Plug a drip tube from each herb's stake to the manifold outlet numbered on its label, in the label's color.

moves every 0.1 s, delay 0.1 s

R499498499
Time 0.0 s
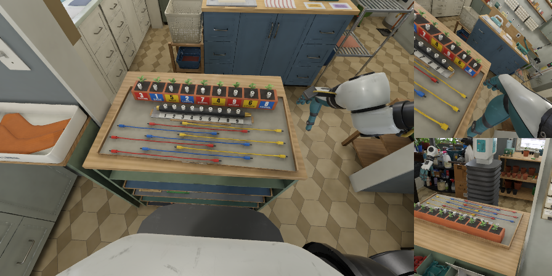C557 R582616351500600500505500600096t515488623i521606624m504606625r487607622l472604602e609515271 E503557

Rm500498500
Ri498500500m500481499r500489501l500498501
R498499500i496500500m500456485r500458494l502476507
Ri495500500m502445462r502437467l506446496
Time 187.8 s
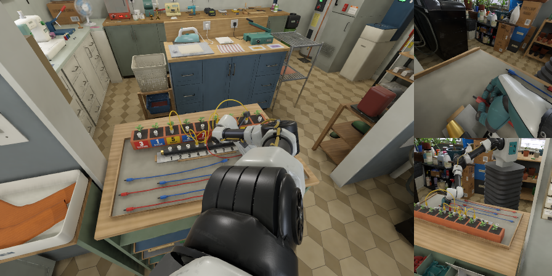C545 R556671395538587531556505417003t518533607i518557608m506544566r490542558l478541553e549588337 E434545

R506499484500517500500l501499500
R504501487500513500500m500500501
R503502492500508500500
R500504496
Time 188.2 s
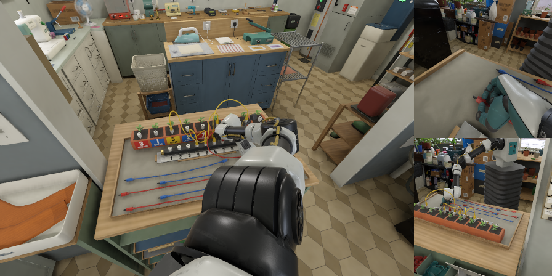C545 R559672389544587522535506407002t518533607i518557608m506544565r490542558l479541553e549587338 E434545

R499502497
hold
R499500498500500500500t499504498i501496498m500500499l500501500
Rt499505497r500501499l500501499
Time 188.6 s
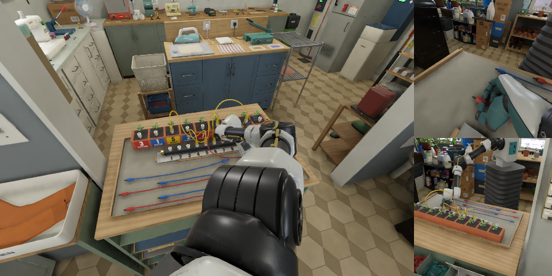C545 R559673389544587521534505406003t519533606i518558608m506544566r490542558l479540553e548590337 E434545

Ri501495498m500501498r500501498
Rt499504498i500496498
Rt500501499i500498499m500500501r500499500
Rt500499500i500501500r500499501l500500501
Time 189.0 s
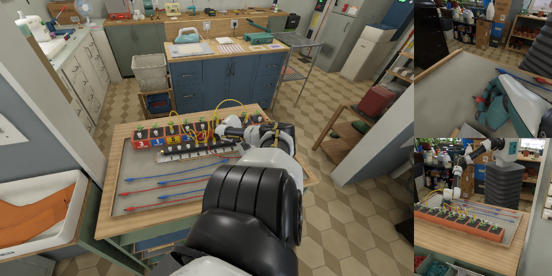C545 R559673389544587521534505406003t519533606i518558608m506545564r490543557l478541552e548590337 E434545

Rt500496500i500503500
R500500498t500495501i500504500
hold
hold
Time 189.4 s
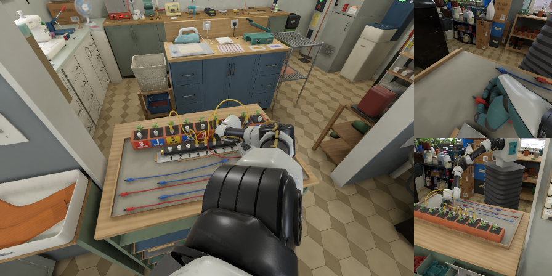C545 R560673389544587521534505406008t520529607i518561608m506544566r490542558l478541553e548591337 E434545

Rt499500500i499502500r500500501
R499497498t499502499m500499504r500498503l500500502
R500499498t498502499m500500506r500497503l501497503
R500500498m500499505r500498503l501498503
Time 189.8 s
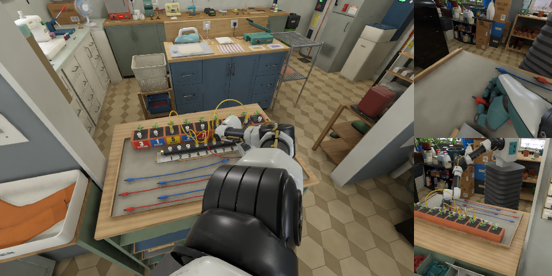C545 R559673389544587521534505406010t519529607i518563608m506544566r490541559l478541553e548591337 E434545

Rm500500503r500500502l501498503
Ri500501501l500500502
Rr500501501
Rr500501501
Rr500501501
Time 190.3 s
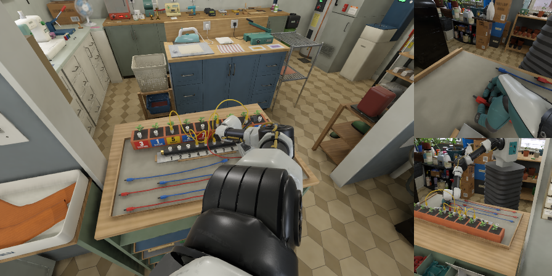C545 R560674389544587521534505406008t518530606i518563607m506543572r490540562l479539557e548591337 E434545

Ri500496501m500500502r500500503l500500502
hold
Ri500496501m500500502
Ri501495500
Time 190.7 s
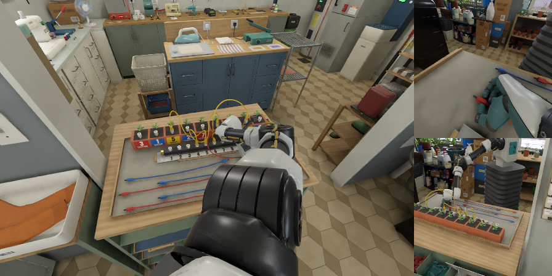C545 R560674389544587521534505406007t518530606i518561608m506543573r490540565l478539559e548591337 E434545

R499500500i501495500
Ri501495500
R499499500t500505498i500496498
Rt501514494i502489493m500500497r500500498l501500498
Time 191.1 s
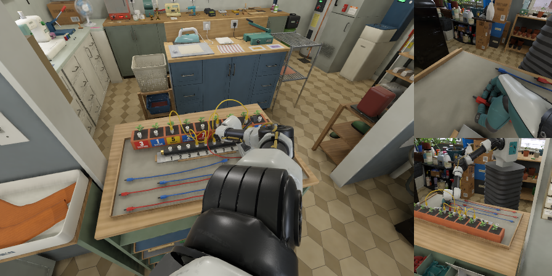C545 R560674389544587521534505406005t518530606i519558608m506543574r490540566l478539559e547592337 E434545

Rt502521489i503483487r500500497
Rt503520489i504481487m500500497l501500497
Rt503521488i503479486m500500497r500500497
R499495498m500500497r500500497l501500498
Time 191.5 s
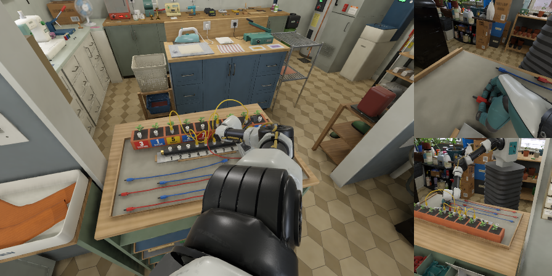C545 R560674389544587521534505406001t518534605i519557607m506543571r490540563l479539557e547592336 E434545

R499491499m500500497r500500497l500500498
R500489499t503519489i504482488m500500497r500500497l500500498
R500487499t502517490i504484489m500500497l500500498
R499485498t501512493i503487492m500500497r500501497l500501498
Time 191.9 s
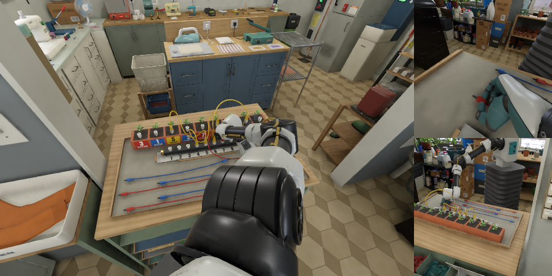C545 R560672389544587521534506406001t519534606i519556608m507544567r491540560l479539554e549588338 E434545

R499484498t500509495i502490494m500500497l500501498
R500485498l500501498
R499487498m500501498r499501499
hold
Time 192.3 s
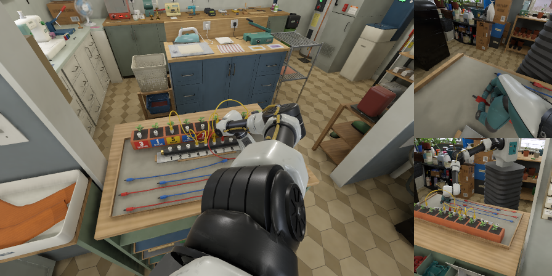C545 R560666389544587521534506406001t519534606i518556608m507544564r491541557l479540552e550578341 E434545

hold
Rm500501500r500502499l500501499
hold
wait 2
R499496497
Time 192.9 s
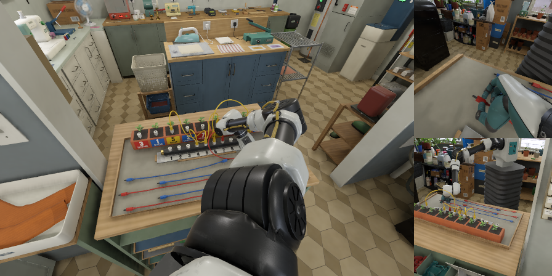C545 R560665389544587521534505406002t519534606i518556608m507545563r490543556l478541550e550575342 E434545

hold
R499496498
hold
R499496498
hold
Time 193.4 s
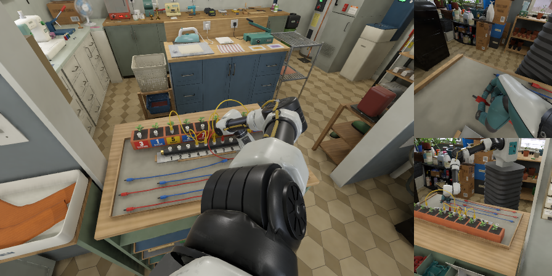C545 R559665389544587521534505406002t519534606i518556608m507545563r490543556l478541550e550574343 E434545

R499497499
R498497501 B498502500
R498497504 B497505499
R498496505 B496507499
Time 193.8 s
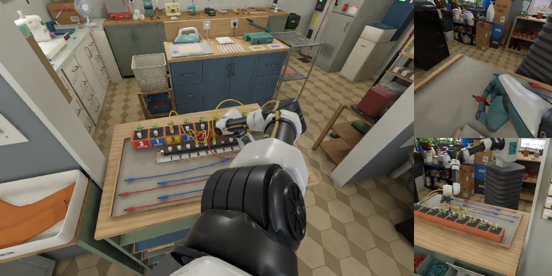C545 R559665389544587521534505406002t519534606i518556608m507545563r490543556l478541550e550576342 E434545

R497496506 B495508499
R496496508 B494509499
R497498508t499510495i502489493 B494509499
R497498507t499509495i502490493 B494508499
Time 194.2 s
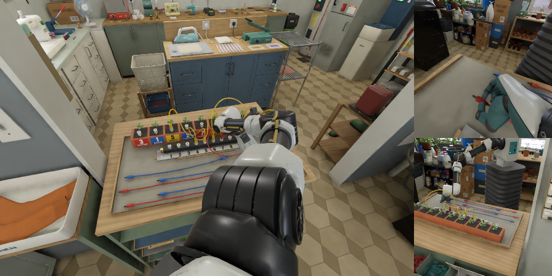C545 R558665393544587521534505406002t519534606i519556608m507545563r490543556l478541550e547584340 E434545

R497497506 B495506499
R497497504 B497504499
R498498502 B499503499
hold
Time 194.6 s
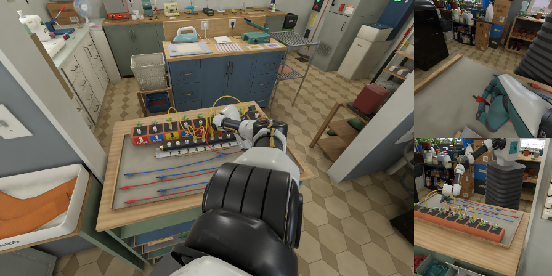C545 R557665397544587521534505406002t518534606i518556608m507545563r490543556l478541550e542590340 E434545

hold
hold
R500497498500499500500
R500497497
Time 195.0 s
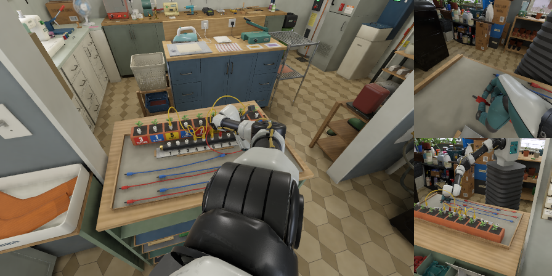C545 R557665397544587521534505406002t518534606i518556608m507545563r490543556l478541550e542591340 E434545

hold
hold
hold
R495486499507501497500
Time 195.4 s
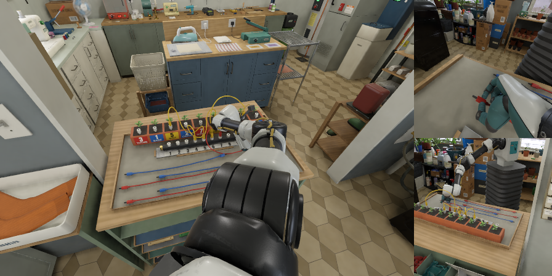C545 R557665397544587521535505406002t518534606i518556608m507545563r490543556l478541550e542590340 E434545

R489477499514503494500
R482478497519505492500t499510495i502489493
R479485497523506490500t500512493i503487491
R479489498524506490500t499509495i502490493
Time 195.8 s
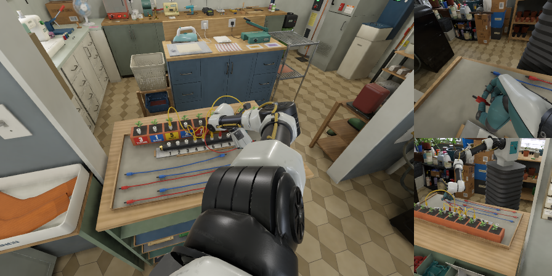C545 R552658398554576538532523408002t518534606i518556608m507545563r490543556l478541550e547577343 E434545

R480491499525505490500
R482491500525505490500
R483492500525506490500t500510495i503488493
R482492500525506489500t500512493i503486491
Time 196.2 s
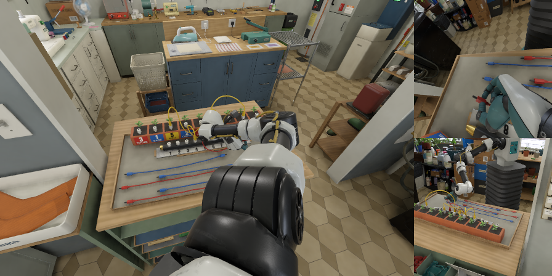C545 R544654399567548556530551420002t517534606i518557608m507545563r490543556l478541550e548583340 E434545

R482493500525505490500t501514492i504484490
R483493499526503494500t501516490i504483488
R484493499527501499500t501518489i504481486
R484493500527499503500
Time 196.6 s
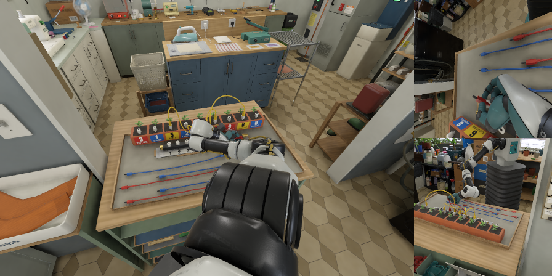C545 R537650400575518564532575442002t518534606i518556608m507545563r490543556l478541550e543602332 E434545

R484493501527498504500t500513492i503485490m500500499r500501499l500501500
R485493501527498504500t500509495i502489493
R484493501527498505500
R484494500527498505500
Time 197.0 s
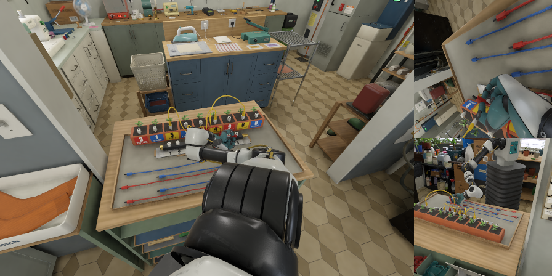C545 R530647401573495568527594478002t518534606i519557608m507545562r490544555l478542550e543607328 E434545

R484494500527498505500
R484493501525497507500t501511494i502488492
R484493501523496510500t501513492i502486490m500500501r499499500
R485493500521494514500t501513493
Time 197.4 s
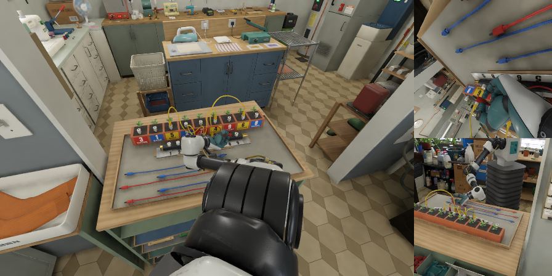C545 R524644402573477565516597516002t517534606i518557608m507545562r490544555l478542550e541613322 E434545

R485493500519492517500t500509495i502489493
R484493500518491518500
R484493500518491518500
R484493500518491519500
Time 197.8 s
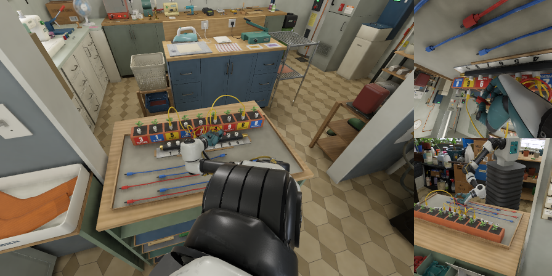C545 R517642402572477566488589544002t517534606i518557608m507545563r489543555l478542550e546611321 E434545

R483493501518491519500
R483493501516491520500
R483493501513491521500
R482492502509491522500
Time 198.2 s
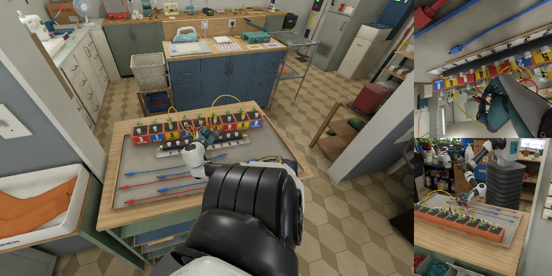C545 R510639403569481570457567560002t517534606i518557608m507545563r489543555l478542550e551609320 E434545

R483493503504490523500
R483493505502489525500
R482493507501488525500
R482494511501488525500
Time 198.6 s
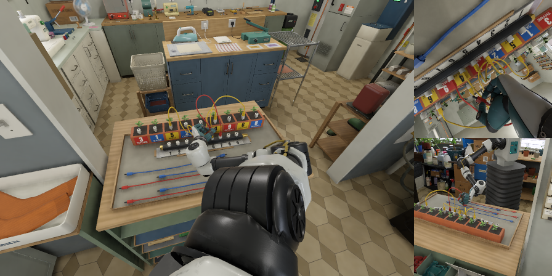C545 R502637405561500579428542555002t517534606i519557608m507545563r489543555l478542550e557598326 E434545

R483496515501489525500
R484498520500490523500
R486498526500491521500
R489499531501495513500
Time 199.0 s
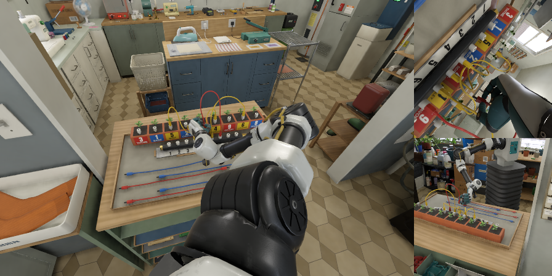C545 R494637413543518588410513541002t517534606i519557608m507545563r489543555l478542550e556577339 E434545

R492500532
R493502528t501510494i502488492
R494502524t502513493i503486491
R495502518t502515491i502484489
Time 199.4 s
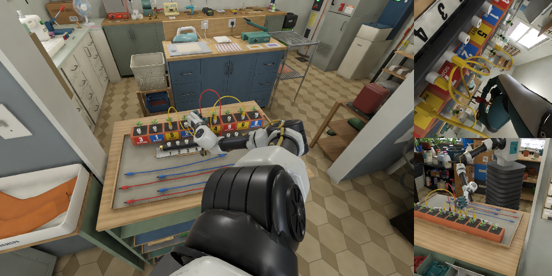C545 R491638425540521590408506539002t517534606i521557608m507545563r489543555l478542550e553587335 E434545

R495502513t502518489i499483488
R496501507t502515491i502484489
Rt502511494i503488492m500500499r500501499
Rt501509495i502490493r500501500
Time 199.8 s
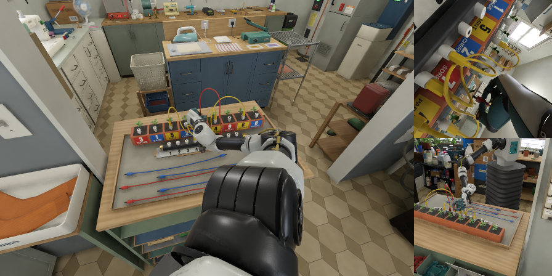C545 R490640432539520590408506539002t517534606i519557608m507545563r489543555l478542550e550594333 E434545

hold
hold
hold
R499499499
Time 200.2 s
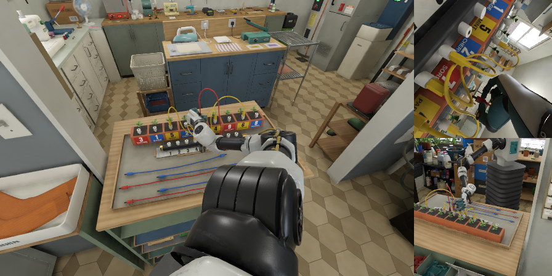C545 R490640432539521590408506539002t518534606i520557608m507545562r490544556l478542550e549594333 E434545

R499500500
hold
hold
hold
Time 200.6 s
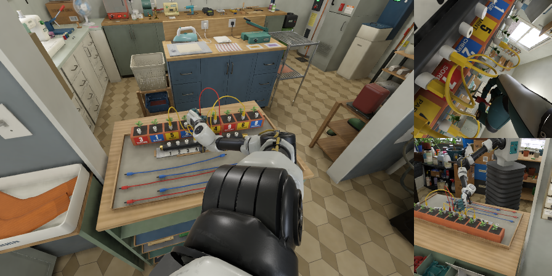C545 R490640432539521590408506539002t518534606i521557608m507545562r490544556l478542550e549595333 E434545

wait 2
R500499501501500503500
R500502502503501506500
R500503501502501505500
R499502499
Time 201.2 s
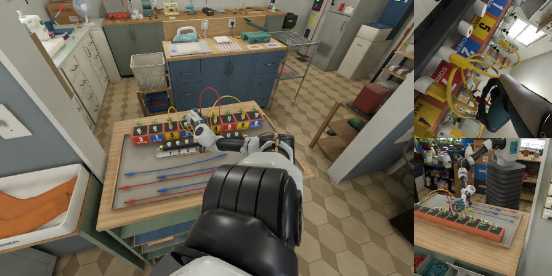C545 R490641433539521590408500540002t518534606i521557608m507545562r490544556l478542550e548597332 E434545

R499501499t501511494i500489494m500500501
R499501499
R499502498
R499503496
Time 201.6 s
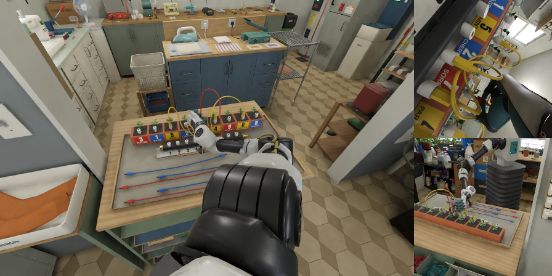C545 R490642433539521590408499540002t517534606i518557608m507545563r490544556l478542550e548598332 E434545

R499503497t502512494i503487493
Rt502514492i503485491
Rt503517491i504483489
Rt503519489i504481487
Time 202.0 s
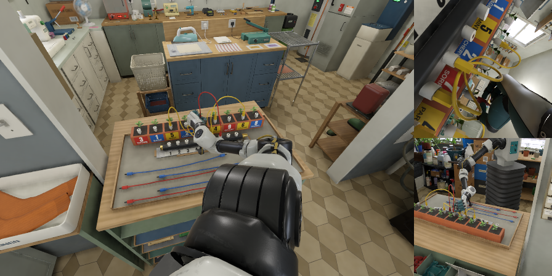C545 R490643433539521590408499540002t516534606i518557609m507545563r490544556l478542550e547599332 E434545

Rt504521487i505479485
Rt504523485i505477483
hold
hold
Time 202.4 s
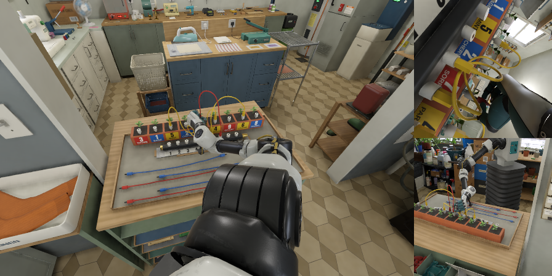C545 R490643433539521590408499540002t516534606i518557609m507545563r490544556l478542550e547599332 E434545

R500505498
R500508498
R500509498
R500510498
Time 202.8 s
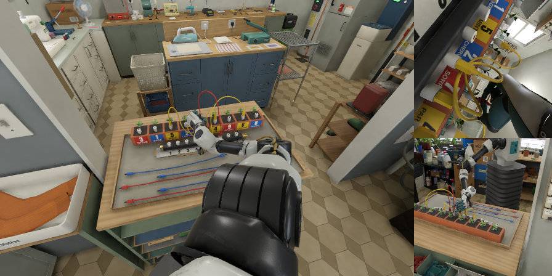C545 R489643433539520590408499540001t514535606i518557609m507545563r490544556l478542550e547600332 E434545

hold
R501508499
hold
hold
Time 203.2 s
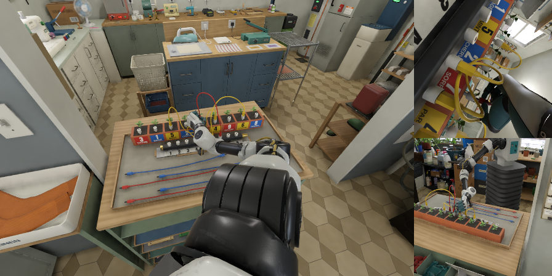C545 R489644433539520590408499540001t512536606i518557610m507545563r490544556l478542550e546601332 E434545

hold
Ri505476481
hold
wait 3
R502509498
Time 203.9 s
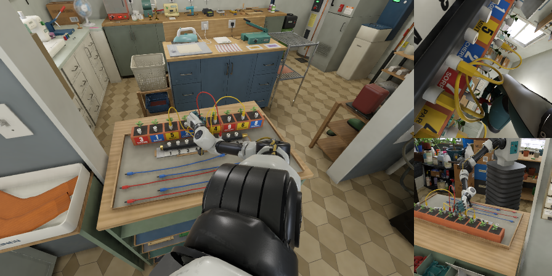C545 R489644433539520590408499540001t512536606i519557610m507545563r490544556l478542550e546601332 E434545

R502510498
R503511498
R503512498
hold
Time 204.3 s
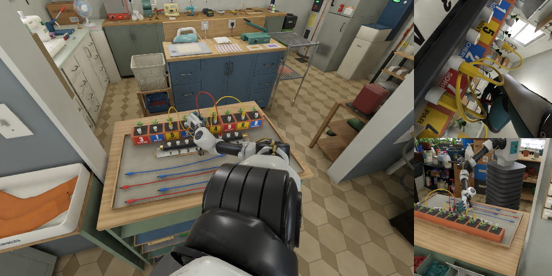C545 R490645433539520590408498540000t512536605i518557610m507545563r490544556l478542550e546602331 E434545

hold
hold
hold
hold
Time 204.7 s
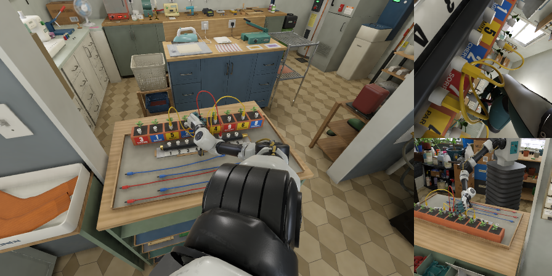C545 R490646433539521590408498540000t512536605i518558610m507545563r490544556l478542550e546602331 E434545

hold
hold
hold
R502508496
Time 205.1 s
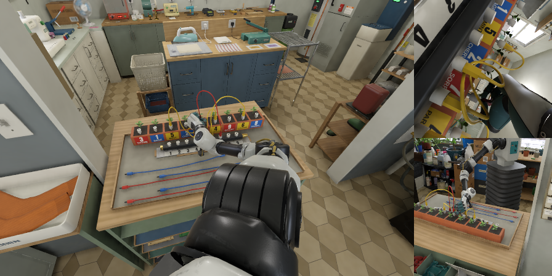C545 R490646433539521590408498540000t512536605i518558610m507545563r490544556l478542550e546602331 E434545

R503510496
R503511495
R503512495
hold
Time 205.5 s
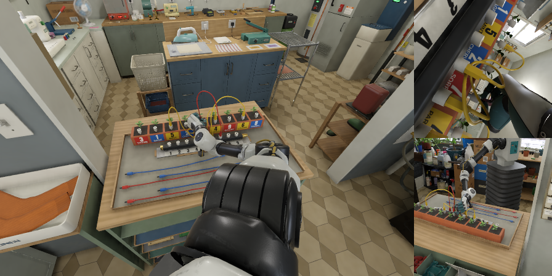C545 R490647433539520590408498540000t512536605i518558611m507545563r490544556l478542550e546603331 E434545

hold
R502506497
hold
Rt508521487i505477482
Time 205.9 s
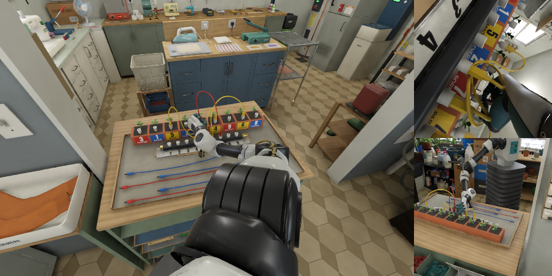C545 R490648433539521590408498540000t512538605i519555609m507545563r490544556l478542550e545603330 E434545

hold
hold
R501501498
R500497499
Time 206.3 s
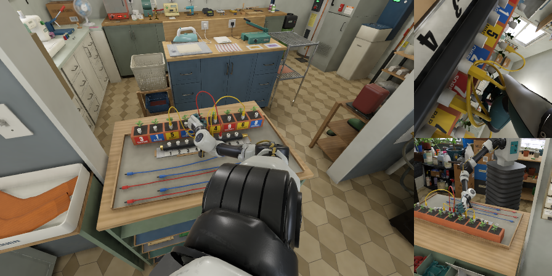C545 R490648432539521590408499540000t512538605i519555610m507545563r490544556l478542550e545603330 E434545

R499495499
R499494498t508522486i505477481
R500493498t507521487i504482486
R500493498t506517490i503485489
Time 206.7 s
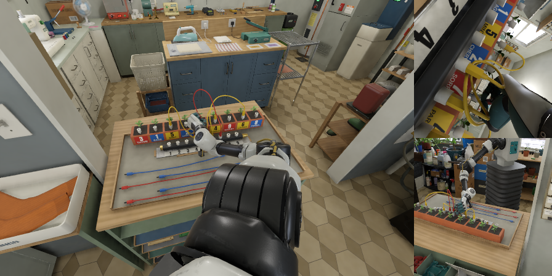C545 R490647432539522590408499540000t513538605i520551607m507545563r490544556l478542550e546602330 E434545

Rt506513493i503488492m500500499
Rt505509496i501491495
Rt505506498i501494497m500500501r500499501l501499501
Rt505504499i501496498m500499503r500498502l501498502
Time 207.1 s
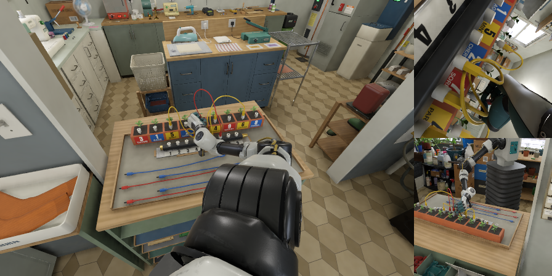C545 R490646432539521590408499540000t514538606i520551608m507545562r490544556l478542550e547601330 E434545

Rt504505498i500496497m500499505r500498504l501498503
hold
hold
hold
